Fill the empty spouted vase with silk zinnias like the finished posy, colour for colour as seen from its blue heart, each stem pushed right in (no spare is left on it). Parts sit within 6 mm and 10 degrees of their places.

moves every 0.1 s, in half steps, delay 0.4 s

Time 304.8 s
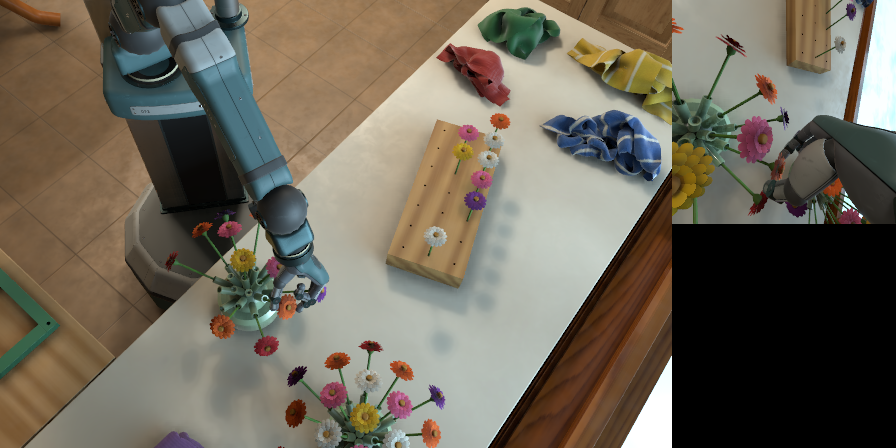C560 R483755352458579455583553515023t515520624i515570625m506544566e440655433

Rt500499500i500501500
R500500500t500497500i500503500
Rt500495500i500505500
R501498498t500489500i500513500m500499503
R504492495t500492500i500510500m500499505
R512482488i500507500m500500506
R523472484t500499500m500500504
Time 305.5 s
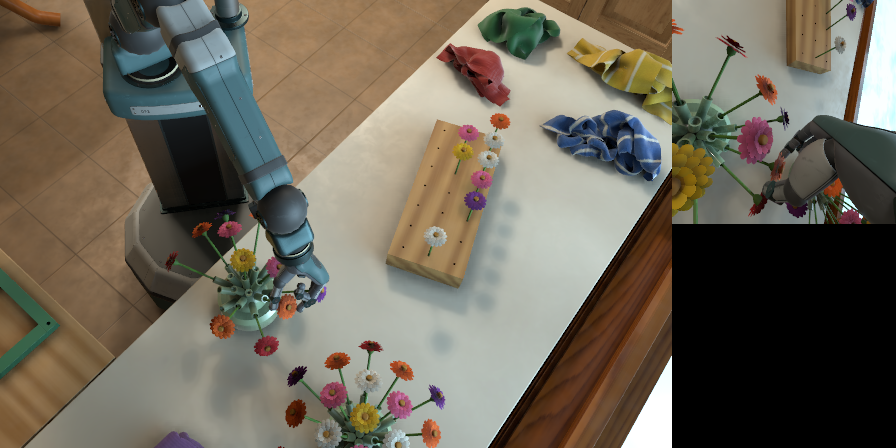C560 R483755352458579455583553516027t515517624i515574625m506544566e440655433

R541470501499496497500m500500503
R558474527495494496500
R574482559494490493500
R583490582493488490500
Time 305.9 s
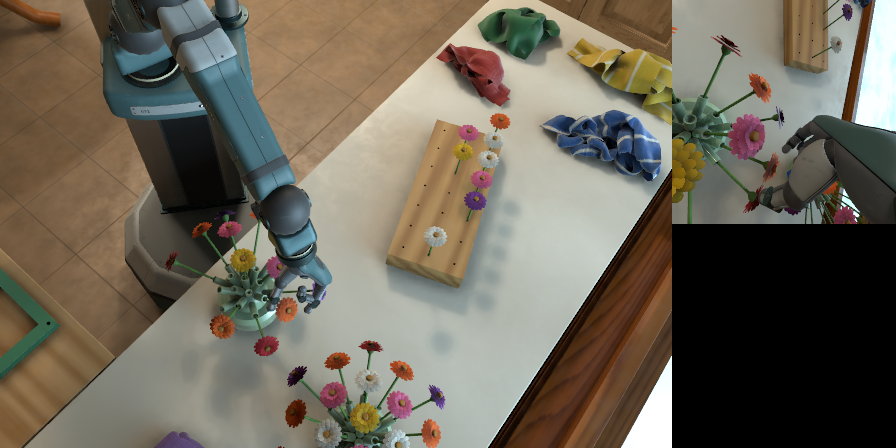C560 R485752350458579455584553516040t515509624i515584625m506544572e441656432

R589496594494488489500
R587496598495488487500
R587498598495488487500
R586500599495488487500
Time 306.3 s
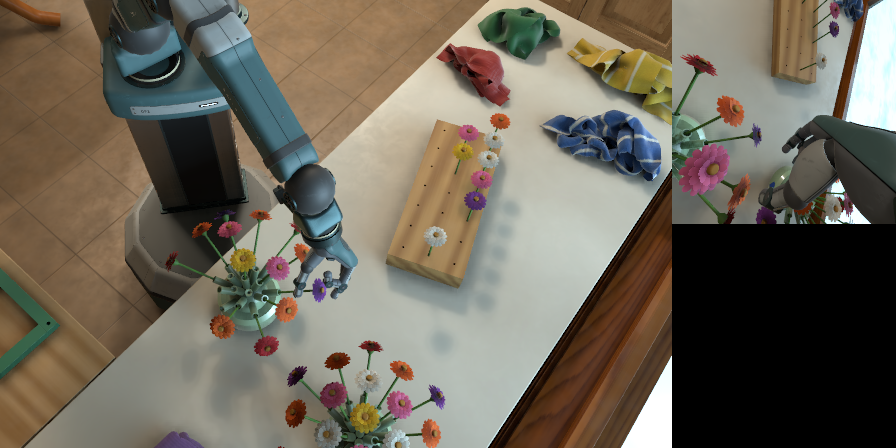C560 R500748360465579450585549519040t515509624i515584625m506544574e444653439

R588502600497488488500
R588502600498486486500
R586502599498486486500
R585502601498488486500
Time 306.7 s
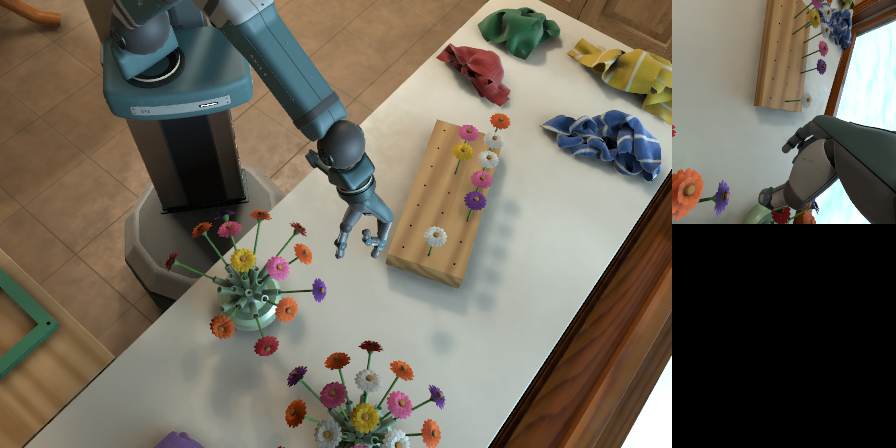C560 R519747380477580444587542525040t515509624i515584625m506544574e448649449

R587500602500488485500
R588502600500488485500
R586502599502488486500
R585502601502488486500
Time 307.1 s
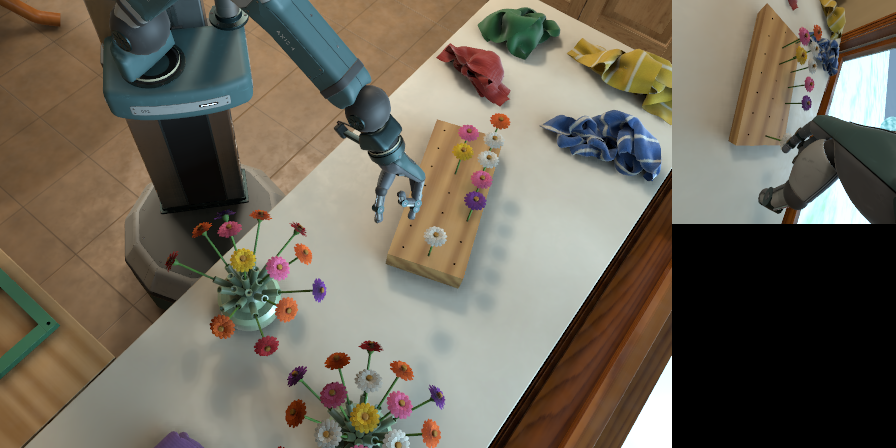C560 R537748400491580441588534533040t515509624i515584625m506544574e453648457

R585502601502488486500
R584502600503490484500
R584504600505490485500
R584504599505490485500
